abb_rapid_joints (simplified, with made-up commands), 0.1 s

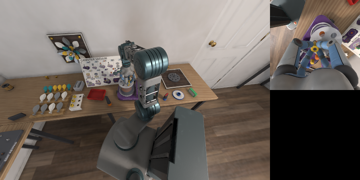R joints 115 -70 0 116 1 65 30, 206 -369 236, -1 0 -100, 24 -97 0, 22, tips 0 -20 157, 19 0 158, 0 21 157, -21 0 157. Torso joints 573. Base. Head -69 52. Camera -33 93 778, 22 -57 -79, -93 -36 0
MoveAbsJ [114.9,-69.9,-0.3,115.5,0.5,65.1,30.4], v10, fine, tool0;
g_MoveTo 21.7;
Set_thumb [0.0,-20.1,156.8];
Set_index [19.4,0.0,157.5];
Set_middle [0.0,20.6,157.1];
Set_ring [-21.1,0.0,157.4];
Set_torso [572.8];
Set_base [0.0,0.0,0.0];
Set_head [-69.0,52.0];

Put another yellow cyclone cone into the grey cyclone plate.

MoveAbsJ [115.0,-70.1,0.7,117.8,0.4,61.6,30.6], v100, fine, tool0;
g_MoveTo 7.0;
Set_thumb [0.0,-11.1,152.6];
Set_index [3.5,0.0,149.3];
Set_middle [0.0,5.9,149.7];
Set_ring [-6.1,0.0,149.9];
Set_base [-0.1,0.0,0.0];
